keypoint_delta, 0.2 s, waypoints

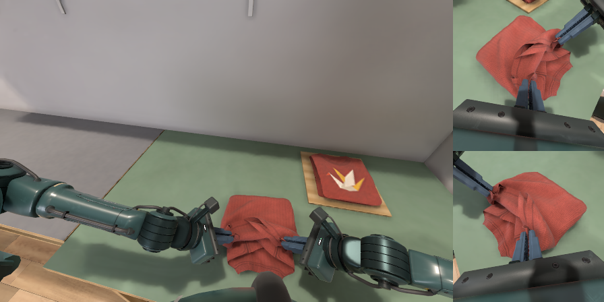R 162 492 222, -50 73 46, 59 -9 80, 5. L 2 490 237, 64 72 28, 32 9 -94, 4. Base. Head 11 39. Camera 549, 0 63 78, 100 0 0

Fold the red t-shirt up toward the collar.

R499499499496499495502499503 L503498499501501495499501503
